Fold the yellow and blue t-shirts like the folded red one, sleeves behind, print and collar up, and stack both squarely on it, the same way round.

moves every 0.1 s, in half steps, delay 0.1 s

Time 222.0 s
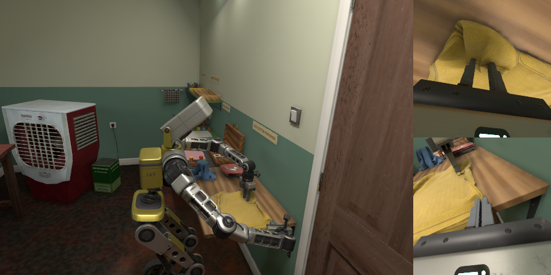C518 R589705522497526597600505502002e522669466 L564707579500600500537500407026e519641634

hold
L500502500500500500495
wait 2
L500504500
L500504500499500502495
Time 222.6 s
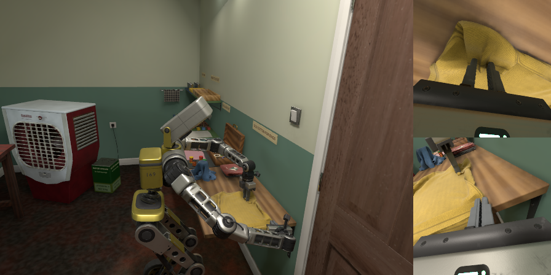C518 R589705522497525597600505502002e522669466 L564707579500600500537500407021e519641634

hold
L499502502500500500500
hold
L500502500500500500496
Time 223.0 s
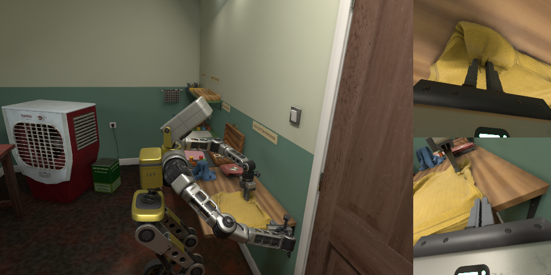C518 R589705522497525597600505502002e522669466 L564707579500600500537500407016e519641634

hold
L500504500
hold
L500502500500500500496
hold
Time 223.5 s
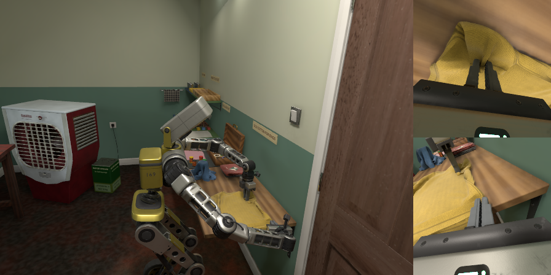C518 R589705522497526597600505502002e522669466 L564707579500600500537500407013e519641634

hold
L500504500
L500504500500500500497
hold
L500502500500500500503
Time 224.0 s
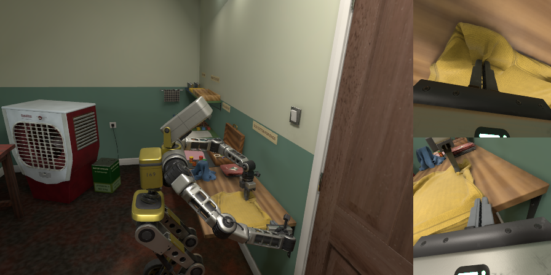C518 R589705522497526597600505502002e522669466 L564707579500600500537500407005e519641634

hold
L500504500500500500495
hold
hold
L500502500
hold
hold
L500504500
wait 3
R503498499499500502500 L500500500499500502500
